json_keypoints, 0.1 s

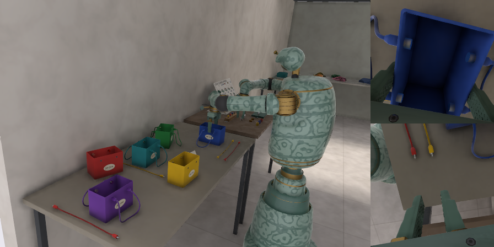R 399 -168 161, 0 16 -99, 100 4 0, 26. L 527 -2 91, 0 0 -100, -1 -100 0, 90. Base. Camera -103 1630 688, 43 -85 -31, -88 -47 6
{"right": {"points": [399.1, -187.2, 279.5, 375.8, -168.8, 161.1, 421.3, -167.1, 161.1]}, "left": {"points": [527.0, -2.2, 210.6, 526.7, -56.9, 90.4, 527.3, 53.0, 90.8]}, "base": [0.0, 0.0, 0.000]}

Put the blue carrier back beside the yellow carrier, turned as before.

{"right": {"points": [399.2, -187.3, 279.6, 375.9, -168.9, 161.1, 421.4, -167.2, 161.1]}, "left": {"points": [526.8, -0.1, 222.9, 527.1, -53.3, 102.7, 526.4, 53.8, 103.0]}, "base": [-0.1, 0.1, 0.000]}
